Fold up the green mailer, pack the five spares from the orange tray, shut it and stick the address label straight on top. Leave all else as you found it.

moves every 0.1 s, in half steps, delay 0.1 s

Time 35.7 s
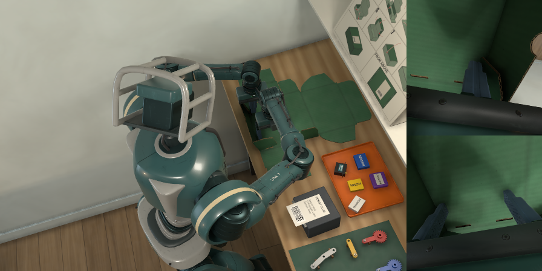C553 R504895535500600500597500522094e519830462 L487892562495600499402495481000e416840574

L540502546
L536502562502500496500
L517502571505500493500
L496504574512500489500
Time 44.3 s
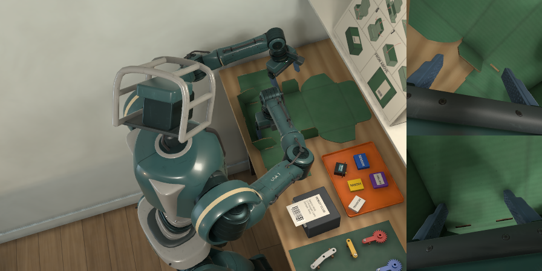C553 R504895535500600500597500523094e519830462 L521874582515599501417513445099e440833572

L496510505510550501500
L499516505510548501500
L503534505504530500500
L507552505502510499500
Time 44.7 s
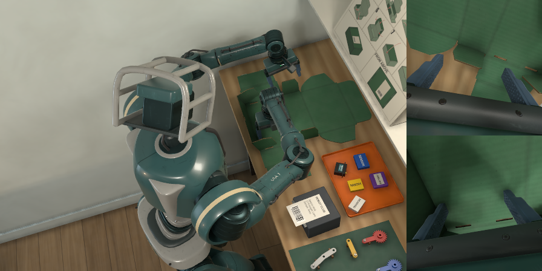C553 R504895535500600500597500523094e519830462 L520876582515599503404515476099e439833573

L512564505
L512562505
L507540505
hold
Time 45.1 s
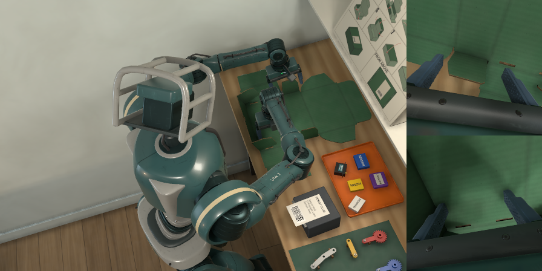C553 R504895535500600500597500523094e519830462 L522887583516599503403516481099e440837570

hold
hold
L490506499
L481506495
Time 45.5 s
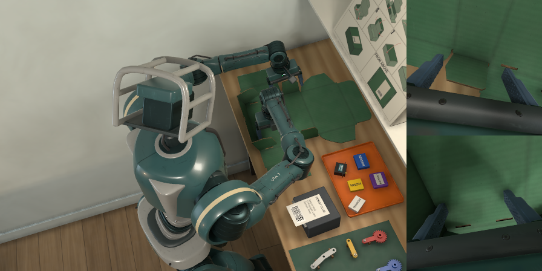C553 R504895535500600500597500523094e519830462 L522889583516599503403516481099e440837570

L481498495
L482490497498500504500
L478484499498500508500e491484512
L474478499498500513500
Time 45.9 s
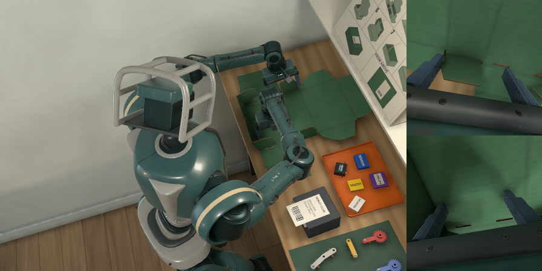C553 R503895535500600500597500523094e519830462 L518885581515599503403516481100e435836572

L468476497495500519500
L463478496493500525500
R502536496 L460480495494498529500
L455484494494498529500
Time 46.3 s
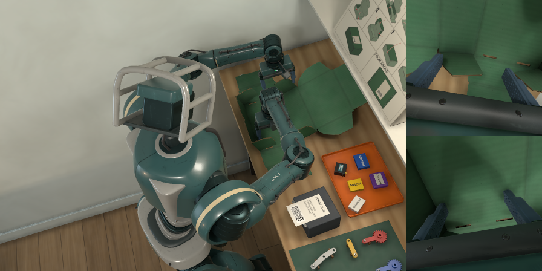C553 R503895535500600501597500524094e519830462 L513879580505600501402505481101e436833573

L452490493492500530500
L449496495494500529500e503486505
L449506492494500526500e492482509
L449516492496500521500e482482513
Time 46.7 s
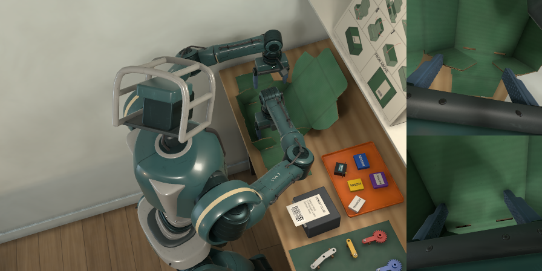C553 R503895535500600501597500524094e519830462 L503874578487599498403487481099e436828575

L452526493e473488513
L456532495e467498510
L469534499497498506500
L483532503496498505500
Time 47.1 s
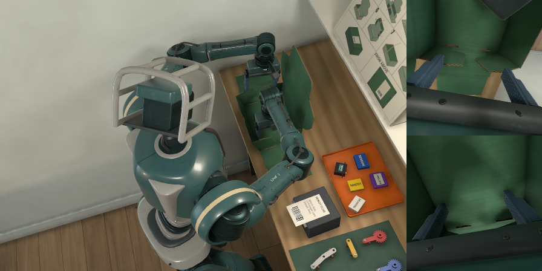C553 R503895535500600501597500524094e519830462 L495875577485599498403484481097e430826578

L491530505498500504500
L493532504498500504489
L499534505498498504500
L504532507499498503483
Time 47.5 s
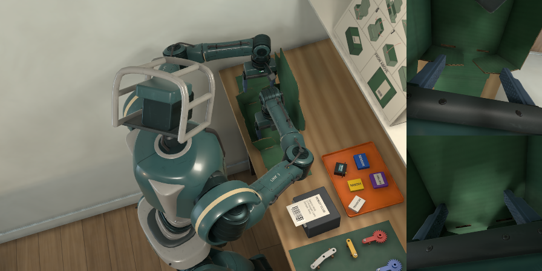C553 R503895535500600501597500524094e519830462 L494877577488599497403488481084e427827578

L506534506500498500500
L503536505499498498488
L503538505500498493500
L500540504501500490491
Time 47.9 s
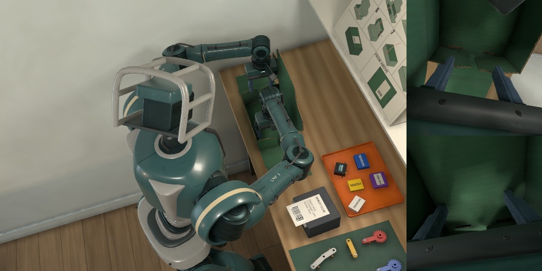C553 R503895535499600501597500524094e519830462 L497878577495600499402494481063e426827578

L497538502500500496500
L492536502
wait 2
R503514501
R503490505497504499460
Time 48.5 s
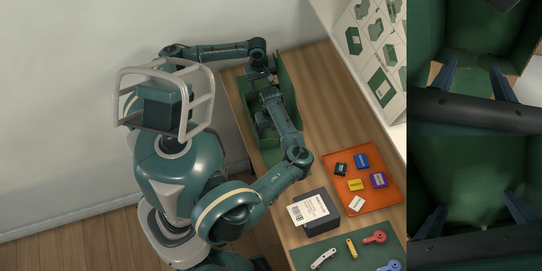C553 R503895535499600501597500524094e519830462 L498879578501600501402502481056e423828579

R503450505499504498460
R503410501499504498460e524452498
R505402493500504500460e530448492
R506412483500510500460e530460485
